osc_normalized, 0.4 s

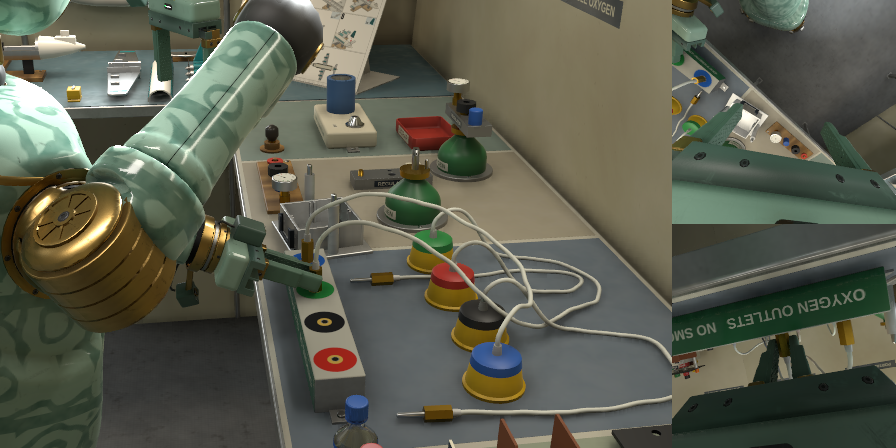R 438 -125 64, 78 -49 -38, 53 85 -1, 16. L 458 165 248, 0 0 -100, 0 100 0, 110. Base. Camera -196 -869 590, 61 67 -42, 74 -67 2

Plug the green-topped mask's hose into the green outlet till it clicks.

[-0.005, -0.002, -0.006, 0.006, -0.003, 0.002, 0.29, 0.000, 0.000, 0.000, 0.000, 0.000, 0.000, -1.00, 0.000, 0.000, 0.000]
